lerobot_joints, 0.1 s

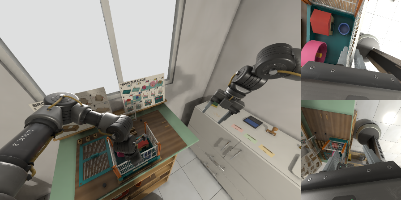R joints 123 57 -113 115 -72 28 16, 461 -325 1247, 0 31 -95, -71 -68 -22, 70. L joints 84 13 -110 121 -63 -25 128, 385 43 1004, 10 -22 -97, -91 -41 0, 20. Torso joints 913. Base. Camera 136 -5 1620, 78 -4 -63, -6 -100 0
{"right_j1.pos": 123.5, "right_j2.pos": 57.1, "right_j3.pos": -113.0, "right_j4.pos": 114.7, "right_j5.pos": -71.6, "right_j6.pos": 28.1, "right_j7.pos": 15.7, "right_grip.pos": 64, "left_j1.pos": 84.0, "left_j2.pos": 12.8, "left_j3.pos": -110.1, "left_j4.pos": 121.1, "left_j5.pos": -62.7, "left_j6.pos": -25.0, "left_j7.pos": 127.5, "left_grip.pos": 18, "t1.pos": 912.6, "forward.pos": 0.0, "left.pos": 0.0, "turn_left.pos": 0.0}

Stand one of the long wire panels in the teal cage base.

{"right_j1.pos": 123.5, "right_j2.pos": 57.1, "right_j3.pos": -113.0, "right_j4.pos": 114.7, "right_j5.pos": -71.6, "right_j6.pos": 28.1, "right_j7.pos": 15.7, "right_grip.pos": 64, "left_j1.pos": 84.0, "left_j2.pos": 12.8, "left_j3.pos": -110.1, "left_j4.pos": 121.1, "left_j5.pos": -62.8, "left_j6.pos": -25.0, "left_j7.pos": 127.5, "left_grip.pos": 19, "t1.pos": 912.6, "forward.pos": 0.1, "left.pos": 0.0, "turn_left.pos": 0.0}
